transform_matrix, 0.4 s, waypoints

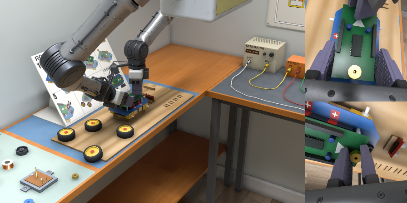R 338 -70 946, 0 0 -100, 50 -87 0, 17. L 340 23 941, -1 -82 -58, -100 1 0, 63. Base. Camera -602 1199 1672, 51 -74 -44, -83 -56 -1
right matrix: 0.867 0.499 0.003 0.338 0.499 -0.867 -0.003 -0.070 0.001 0.004 -1.000 0.946; gripper: 0.017
left matrix: -0.005 -1.000 -0.013 0.340 -0.576 0.013 -0.817 0.023 0.817 0.003 -0.576 0.941; gripper: 0.063
base: 0.000 0.000 0.000

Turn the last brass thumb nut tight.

right matrix: 0.953 -0.302 0.006 0.339 -0.302 -0.953 0.000 -0.070 0.006 -0.002 -1.000 0.946; gripper: 0.000
left matrix: -0.006 -1.000 -0.014 0.340 -0.576 0.015 -0.818 0.023 0.818 0.003 -0.576 0.941; gripper: 0.048
